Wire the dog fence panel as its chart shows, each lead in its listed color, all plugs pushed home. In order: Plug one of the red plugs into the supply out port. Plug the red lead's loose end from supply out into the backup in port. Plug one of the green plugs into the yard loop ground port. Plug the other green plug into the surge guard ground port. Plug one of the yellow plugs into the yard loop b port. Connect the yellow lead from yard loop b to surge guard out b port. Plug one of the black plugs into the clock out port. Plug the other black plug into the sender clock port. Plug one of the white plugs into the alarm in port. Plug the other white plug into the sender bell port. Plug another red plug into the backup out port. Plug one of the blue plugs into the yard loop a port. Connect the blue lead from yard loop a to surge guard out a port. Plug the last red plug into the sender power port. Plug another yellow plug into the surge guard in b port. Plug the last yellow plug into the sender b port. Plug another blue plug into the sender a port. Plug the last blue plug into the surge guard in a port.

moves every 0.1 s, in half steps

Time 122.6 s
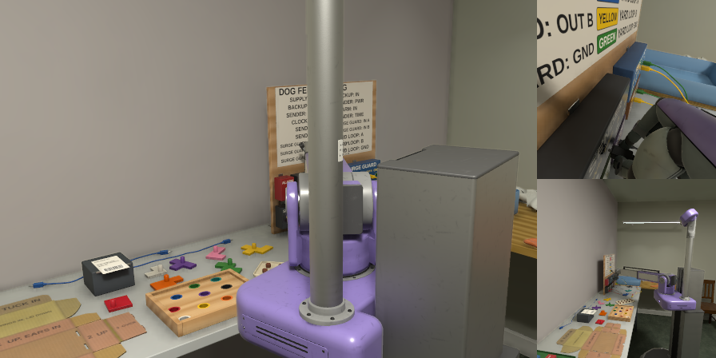C513 R545613707471587539585504553000t514538621i516560622m507533570r492529564l483531557e537569644

R480500509500508500500
R480500509500508500500i506469486
R478500510500506500500
R477502512500504500500
R477502512t509525487
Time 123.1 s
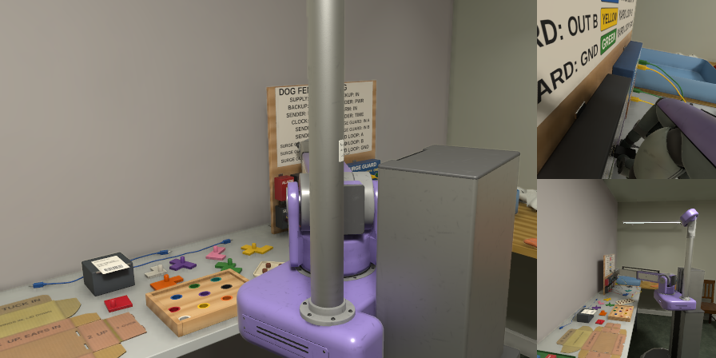C513 R543613708474588541588504547000t511542620i516562622m507533570r492529564l483531557e533569647

Rt508525486i506467486
hold
R483502509502498501500
hold
R485502505t508518491i505474491r500500499
R490500501t503506498i501491498
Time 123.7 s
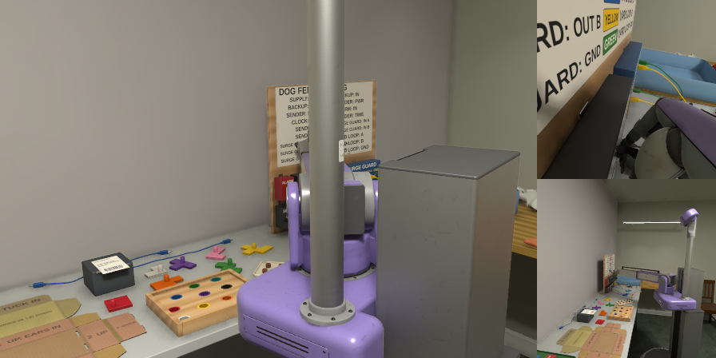C513 R543613708475587541588504547000t509543619i515564622m507533570r492529564l483531557e532569647

R497500498t500499500i501500500r499500500l499500500
R499500497i500499500r499500500l499500500
Rt500498500i500499500r500500499l501500500
R500500496i500499500r501500500l501500500
R501498494t500496500i500501500
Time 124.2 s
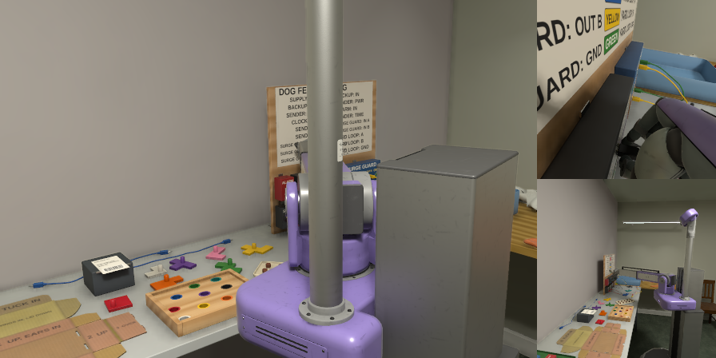C513 R542613708474587541588504548000t509541619i515567623m507533570r492529564l482531556e532569646

R502488492i500502500
R504478489
R511462478500498500500
R520454467500496500500
R532464442502490501500t502495502i500499500m500500503r499500503l500499504
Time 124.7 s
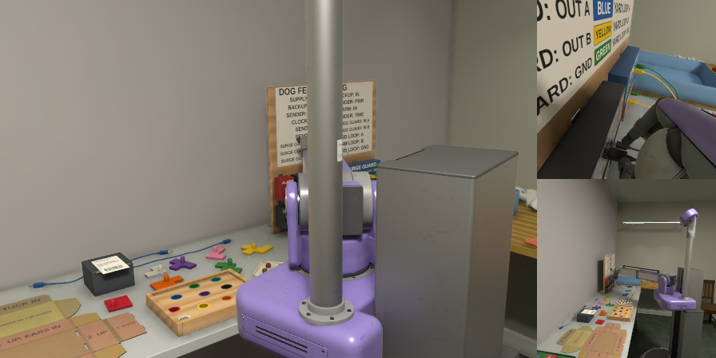C513 R545607704474587541587504549000t509538619i515569623m507533570r492529564l482531556e535564642

R545486417503486502500t504493503m500501510r499501506l500500504
R549508403503482502500t505493503i500498500m500501506l500501507
R550526402503482502500i500498500m499502509l500501505
R550540402502482501500t502497501i500498500m499502507r500501503l500501508
R549546403502482501500t501498500m500502507r500501503l500501507
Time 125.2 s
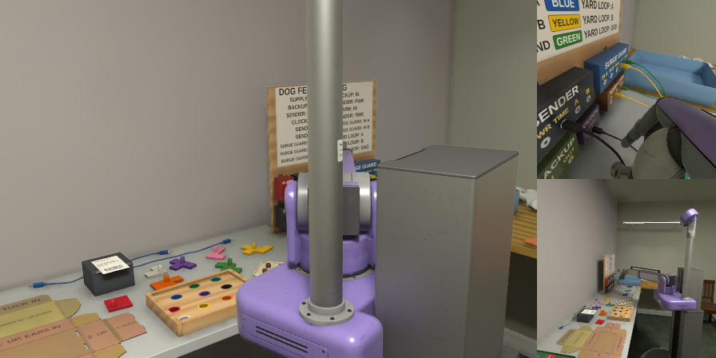C513 R556610682467586539580503561005t514530622i515567623m506535582r492530572l482531564e550567618

R546550408503480502500t501499500m500501503r500501503
R546554411503480502500m500501503r500501503l500501503
R546556411502482501500r500501503l500501502
R546560411502482501500l501501502
R543562414501482503500r500500501
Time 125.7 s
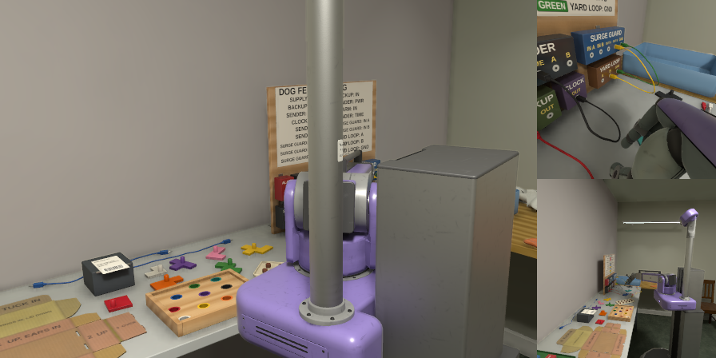C513 R568624659459584535568502573007t515529622i515566623m506536587r492532577l482532570e564580595

R541562415501482503500
R539560423502482501500
R534554432502484501500
R527546446500488500500
R519536460
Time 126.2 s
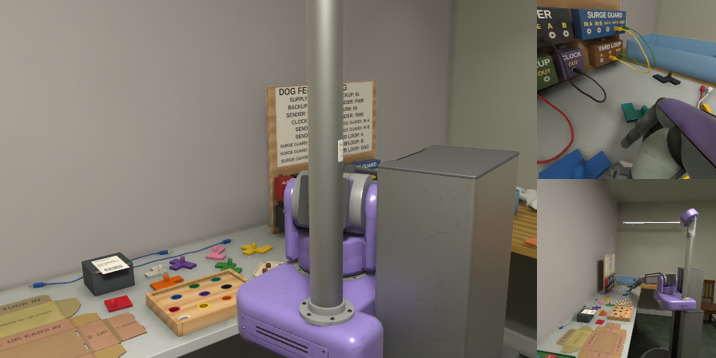C513 R577638641453583531558502581007t515529622i515566623m506536587r492532578l482532570e576592579

R511520478500498500500
R503506490
hold
hold
hold
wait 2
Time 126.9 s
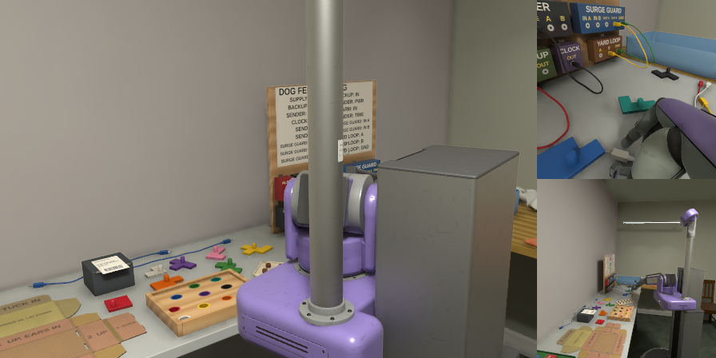C513 R578641638453583530557502582007t515529622i515566623m506536587r492532578l482532570e578594577

R497500501
hold
R497500501
hold
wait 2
R505510515500496500500
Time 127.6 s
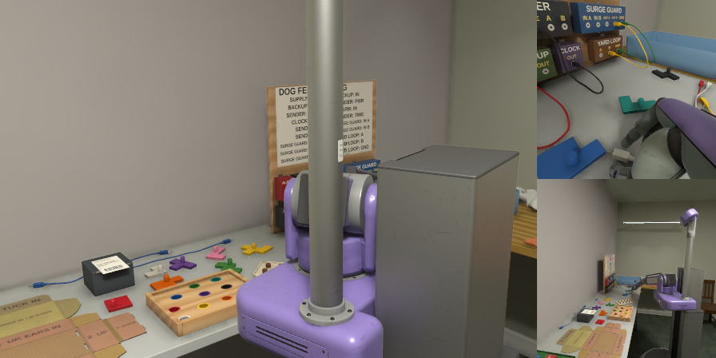C513 R578641639453583530557502582007t515529622i515566623m506536587r492532578l482532570e578594577

R510524527500494500500
R512538531500494500500
R508544521500496500500
R504538512
R501528503
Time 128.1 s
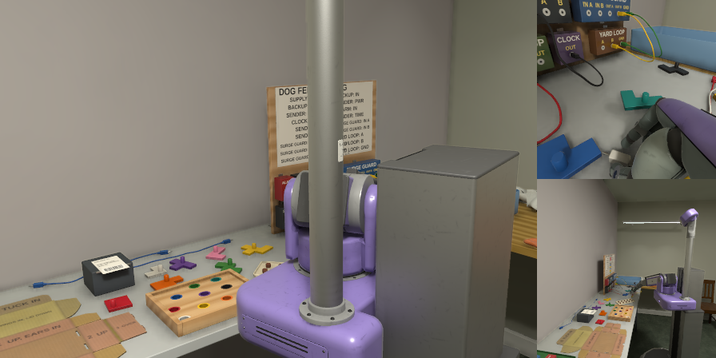C513 R580651644452583528554503584007t515529622i515566623m506536587r492532578l482532570e581602583

R500516500
hold
hold
Rt499504500i500496500
Rt499505500i500495499
Rt499505500i501495499
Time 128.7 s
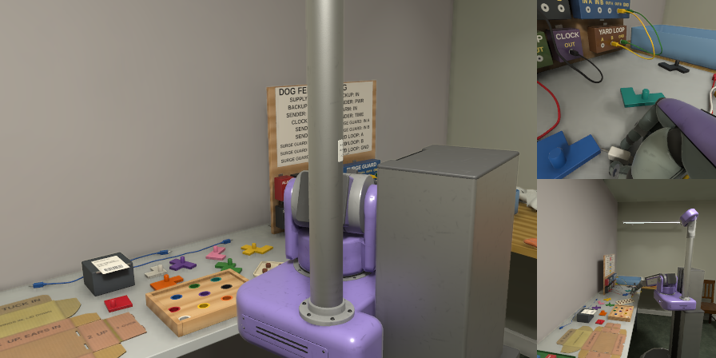C513 R580652644452583528554503584003t516531622i516563622m506536587r492532578l482532570e582604583

Rt499505500
Rt499505500i500502501
Rt498505500i499504501
Rt498506499i499502500
Rt498506499i500498499
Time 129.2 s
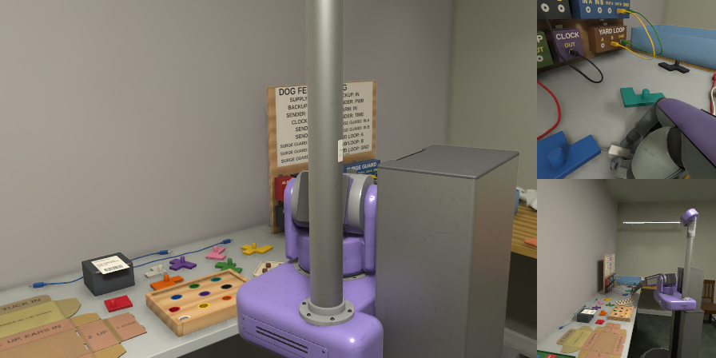C513 R580652644452583528554503584000t517537623i515564622m506536587r492532578l482532570e582604583

Rt498506499i500499500
Rt499504498i500501500
Rt500509496i501494499m500499497r500499497l501499498
Rt500514493i502486496m500498496r500499496l501499496
Rt499509496i501490498m500498496r500499496l502499496
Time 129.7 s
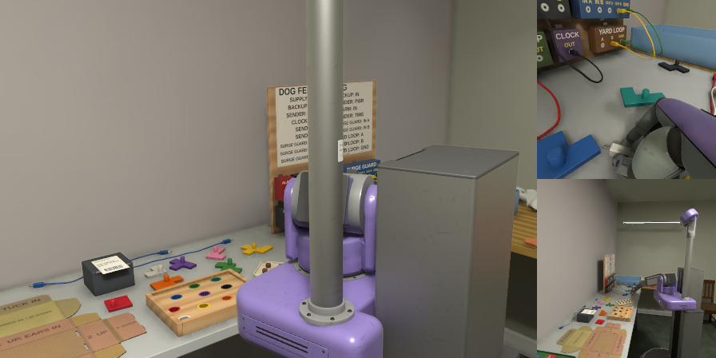C513 R580652644452583528554503584000t517540621i516564622m506536585r492531576l482532568e582604583

R498498499t499504498i501495499m500498496r500499496l502499496
Rm500498496r500499496l501499496
Rm500498496r500499496l501499496
Rm501499496r500499496l501500497
Ri500496499m501499496r500499496l501500498
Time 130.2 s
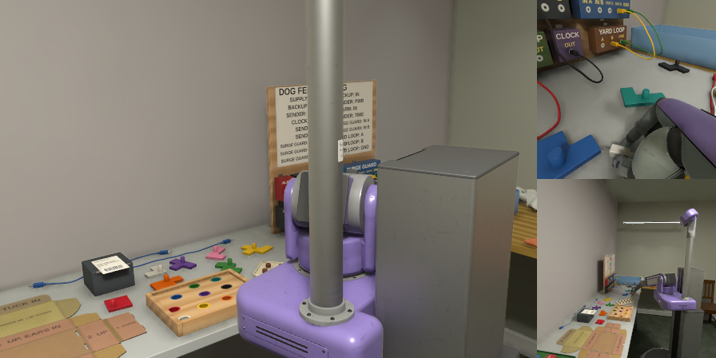C513 R580652644452583528554503584000t516539621i516563622m506534580r492530571l484530562e581604583

R498490499m500499496r500499496l500501498
R496478500m500499496r500500496
R486462501
R471448501t501505499m500499496r499500497
R452430502499504502500
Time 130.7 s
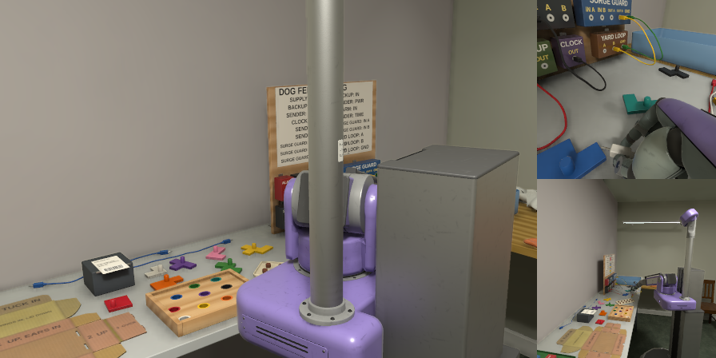C513 R578646644452583528554503584000t516540621i516564622m507533575r492529567l483531559e579598583

R441414502499510502500
R433408502500514500500i501494499m500500498l501500500
R428408503500514500500t501507497i501492499m500500498r500500497
R424410506500514500500t501509496i501491498m500500497l501500499
R423412508500514500500t501510496i501489498r500500497
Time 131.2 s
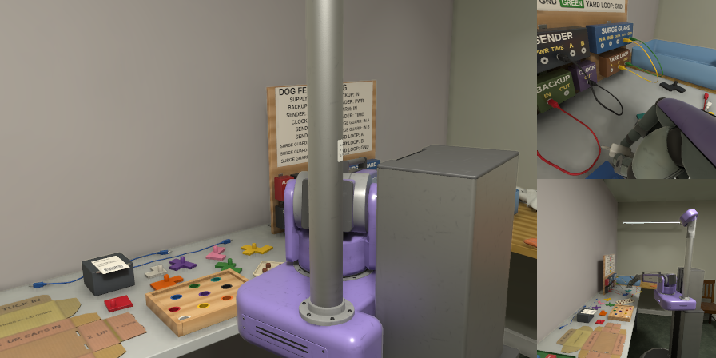C513 R561624646455583533563503578000t516540621i516564622m507532572r492529565l483531558e561579582

R419418510502514501500t501511495i502487497
R415422514501516503500t501513494i502486496
R410430521501516503500t502513495m500500499
R405438530502514501500t502516495i503484496
R405456541500514500500
